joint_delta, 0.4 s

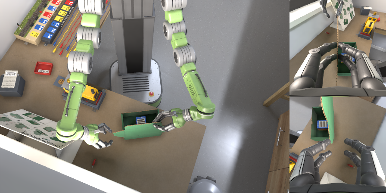R joints 11 61 31 1 78 -124 34, 686 -174 1043, -3 57 -82, 100 5 0, 34, tips 18 -25 147, 18 25 146, -18 25 146, -18 -25 147. L joints 10 26 53 21 105 -125 48, 642 75 1058, 5 -87 -50, -100 -4 -3, 0, tips 19 6 146, 18 -8 146, -18 -7 147, -18 6 146. Torso joints 727. Base. Camera 991 -36 2281, -38 5 -92, 8 100 2

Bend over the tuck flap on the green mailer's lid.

R500497505498501499501501t500500500i500500500m500500500r500500500 L502439531557486526453500t500484491i500522488m500525486r500477486 B500500500
